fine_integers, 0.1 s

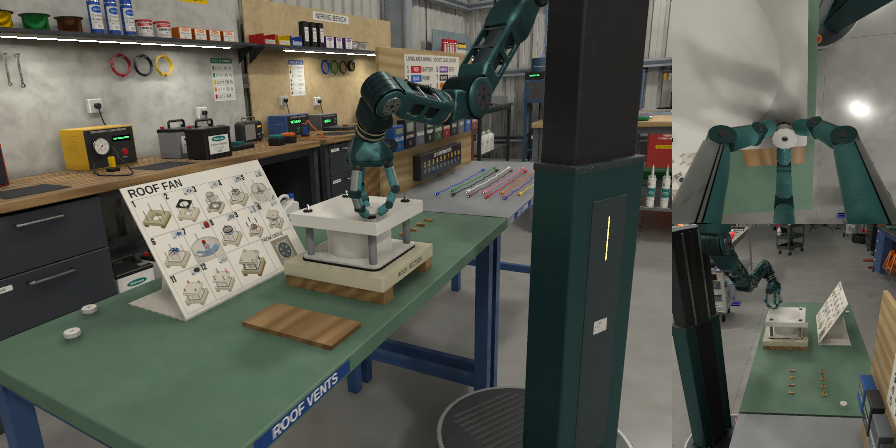R 30 482 991, 0 0 -100, -99 10 0, 23, tips 0 -19 151, 18 10 151, -17 10 151. Base. Camera -839 1011 1233, 86 -44 -26, -47 -88 -6
3030,48216,99073,21016,-23345,-3,2328,0,-1927,15117,1768,1021,15104,-1744,1007,15093,0,0,0

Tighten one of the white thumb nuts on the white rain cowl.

2961,48360,99159,22305,-22115,-1,2390,0,-2010,15111,1868,1021,15104,-1845,1107,15093,-1,0,4
